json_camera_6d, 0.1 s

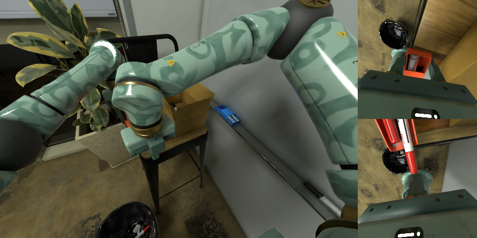R -69 102 344, -3 71 71, 84 -36 40, 0. L -187 -7 470, 11 83 55, 84 -37 39, 55. Base. Head -20 43. Camera 1202, 0 -73 -68
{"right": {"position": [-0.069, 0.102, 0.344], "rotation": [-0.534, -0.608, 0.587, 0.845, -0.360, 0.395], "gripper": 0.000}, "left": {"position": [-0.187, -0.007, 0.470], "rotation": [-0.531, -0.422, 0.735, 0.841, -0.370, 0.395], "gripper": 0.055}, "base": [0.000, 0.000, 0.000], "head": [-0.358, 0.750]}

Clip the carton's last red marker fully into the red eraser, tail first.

{"right": {"position": [-0.077, 0.093, 0.353], "rotation": [-0.533, -0.630, 0.564, 0.845, -0.365, 0.391], "gripper": 0.000}, "left": {"position": [-0.187, -0.007, 0.470], "rotation": [-0.530, -0.421, 0.736, 0.841, -0.370, 0.394], "gripper": 0.044}, "base": [0.000, 0.000, -0.001], "head": [-0.357, 0.750]}
